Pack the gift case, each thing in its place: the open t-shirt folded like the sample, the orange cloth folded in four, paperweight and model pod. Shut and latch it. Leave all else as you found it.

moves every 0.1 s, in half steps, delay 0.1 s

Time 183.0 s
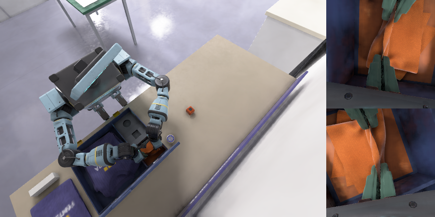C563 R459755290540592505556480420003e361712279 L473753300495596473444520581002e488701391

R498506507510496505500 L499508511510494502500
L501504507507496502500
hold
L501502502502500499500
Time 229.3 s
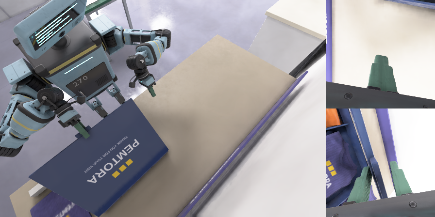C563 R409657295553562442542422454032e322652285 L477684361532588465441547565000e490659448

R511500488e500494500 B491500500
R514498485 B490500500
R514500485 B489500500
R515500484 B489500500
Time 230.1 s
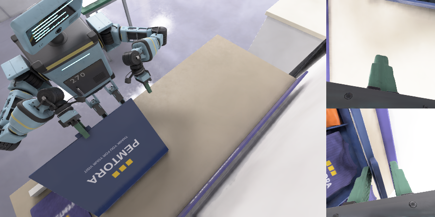C563 R409657295553562442542422454032e317652293 L471684368532588465441547565000e484659455

R518500479 B486500500
R518500479 B485500500
R520500477 B485500500
R520500477 B484500500
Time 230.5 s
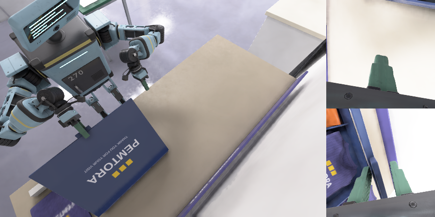C563 R409657295553562442542422454032e315652298 L467684373532588465441547565000e480659460

R521500476 B484500500
R521500476 B484500500
R521500476 B483500500
R521500476 B483500500
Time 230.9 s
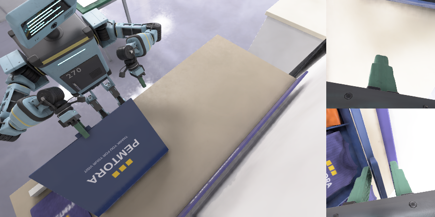C563 R409657295553562442542422454032e312652303 L462684378532588465441547565000e475659466

R521500476 B483500500
R523498475 B483500500
R523498475498500501500 B483500500
R523498475 B483500500
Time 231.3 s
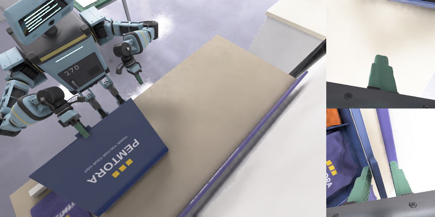C563 R409658295553562442542422454032e311652310 L457684384532588465441547565000e470659471

R523500475 B483500500
R521500476 B483500500
R521500476 B483500500
R521498476 B483500500
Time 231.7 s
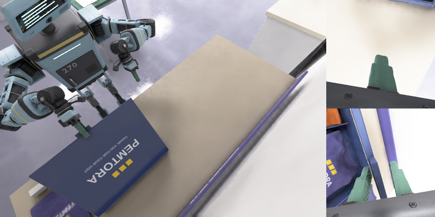C563 R409658295552562442542422454032e309652316 L452684390532588465441547565000e465659477

R521498476 B484500500
R521498476 B484500500
R521500476 B484500500
R520500477 B484500500
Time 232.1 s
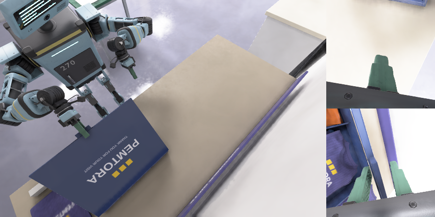C563 R409657295552562442542422454032e308652323 L447684395532588465441547565000e460659482

R518500479 B485500500
R518498479 B486500500
R518500479e512490505 B486500500
R517500480 B487500500
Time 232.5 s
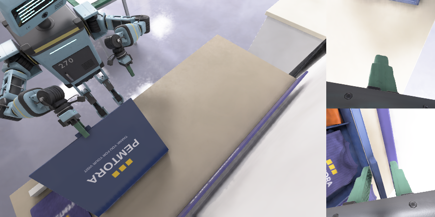C563 R409657296552562442542422454032e308651329 L442684400532588465441547565000e456659487

R517500483 B487500500
R517500483 B488500500
R515500484 B489500500
R514498485 B489500500
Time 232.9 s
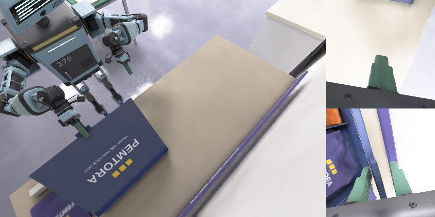C563 R409658296552562442542422454032e307650334 L438684404532588465441547565000e452659491

R514498485 B490500500
R512498487 B491500500
R511498488 B492500500
R509500489 B493500500
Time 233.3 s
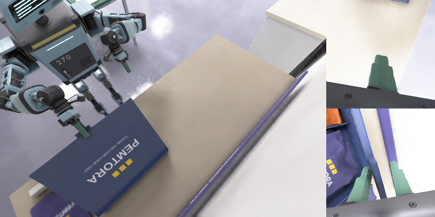C563 R409657296552562442542422454032e308649338 L436684407532588465441547565000e449659494

R509500489 B493500500
R508500491 B494500500
R505500493 B495500500
R505500493 B496500500
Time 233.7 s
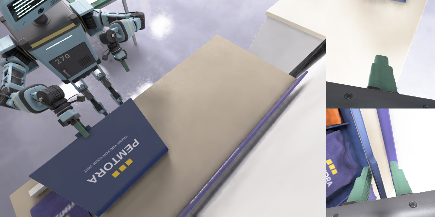C563 R408657296553562442542422454032e308649341 L434684409532588465441547565000e448659496

R503500495 B497500500
R503500497
R503500497 B499500500
hold
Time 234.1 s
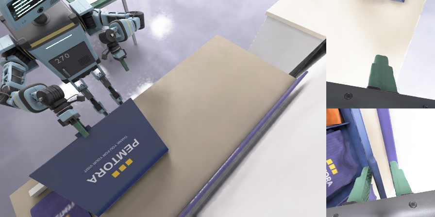C563 R408657296553562442542422454032e308649342 L433684410532588465441547565000e447659496

hold
hold
R497504505 L497506497
R495510512 L495514497499500498500
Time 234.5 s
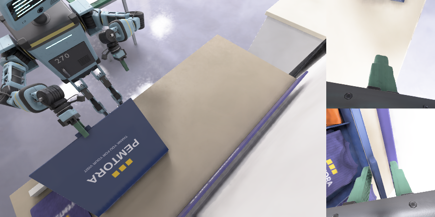C563 R408658296552562442542422454032e307649342 L433685410532588465441547565000e447659496

R490514516 L490518495497500497500
R486518518 L489522494496500498500
R483522520502500499500 L486528491495500497500
R482526521502500499503 L485532489496500495500
